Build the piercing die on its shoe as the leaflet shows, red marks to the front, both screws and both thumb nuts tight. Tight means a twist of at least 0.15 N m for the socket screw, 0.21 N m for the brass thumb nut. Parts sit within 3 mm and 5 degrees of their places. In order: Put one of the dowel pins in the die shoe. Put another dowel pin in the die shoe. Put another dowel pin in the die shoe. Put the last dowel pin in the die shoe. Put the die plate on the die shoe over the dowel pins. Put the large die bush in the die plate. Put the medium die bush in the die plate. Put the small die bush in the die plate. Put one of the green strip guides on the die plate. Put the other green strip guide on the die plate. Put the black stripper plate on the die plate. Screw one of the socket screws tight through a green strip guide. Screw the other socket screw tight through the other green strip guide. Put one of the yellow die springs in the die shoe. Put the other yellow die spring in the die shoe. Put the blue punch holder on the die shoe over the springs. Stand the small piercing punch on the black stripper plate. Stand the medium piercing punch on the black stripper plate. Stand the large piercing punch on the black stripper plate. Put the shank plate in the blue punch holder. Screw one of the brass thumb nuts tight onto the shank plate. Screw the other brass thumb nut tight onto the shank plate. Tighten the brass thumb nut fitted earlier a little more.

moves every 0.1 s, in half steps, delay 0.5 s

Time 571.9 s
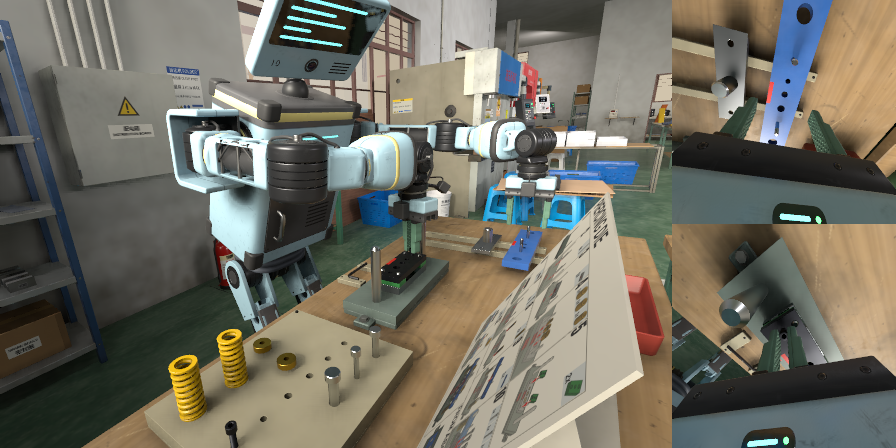C516 R539575439500600500556500417011e482516387 L623572468500600500580500440072e591514539

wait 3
R500500500500548500500
R500500500500596498500
R500500500500612498500
R502500500500614500500
R502500500500616500500e500506502
R502500500500616498500
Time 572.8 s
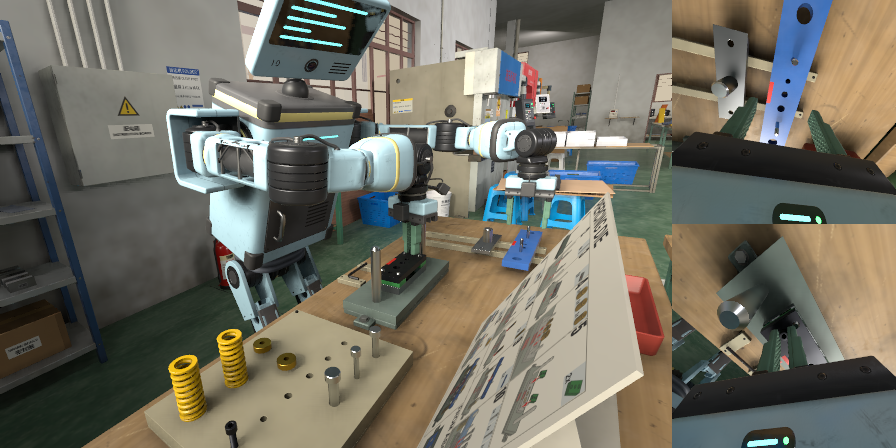C516 R539575439500600500551500414011e482516388 L623572468500600500580500440072e591514539

R502500500500618498500
R502500498500618500500
R502500498500616500500e500508500
R502500500500618498500
R502500500500618498500
